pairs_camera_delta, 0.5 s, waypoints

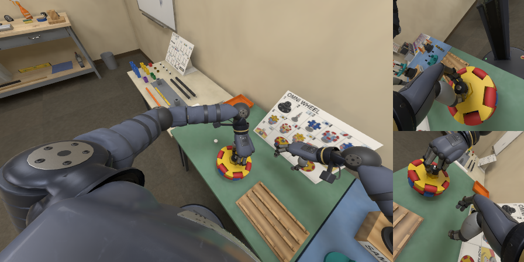R 389 131 574, 0 58 81, -57 -66 48, 62, tips 15 8 124, 24 85 125, 6 85 125, -10 40 66, -21 40 60. L 184 124 613, 1 59 81, -23 -78 58, 29, tips 15 -24 125, 24 -68 125, 6 -69 126, -10 -41 57, -22 -41 52. Base. Camera 1521, 0 -58 -81

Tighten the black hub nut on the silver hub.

R: position x=+0 y=+0 z=+0 rotation rx=+0.0 ry=+0.0 rz=+0.0 grip=+1 thumb thumb_x=+0 thumb_y=+0 thumb_z=+0 index index_x=+0 index_y=+0 index_z=+0 middle middle_x=+0 middle_y=+1 middle_z=+0 little little_x=+1 little_y=+0 little_z=-1 | L: position x=+0 y=+1 z=-2 rotation rx=+0.3 ry=-1.4 rz=-1.8 grip=+2 thumb thumb_x=+0 thumb_y=+2 thumb_z=+0 index index_x=+0 index_y=-2 index_z=+0 middle middle_x=+0 middle_y=-2 middle_z=+0 ring ring_x=+0 ring_y=+0 ring_z=+0 little little_x=+0 little_y=+0 little_z=+0
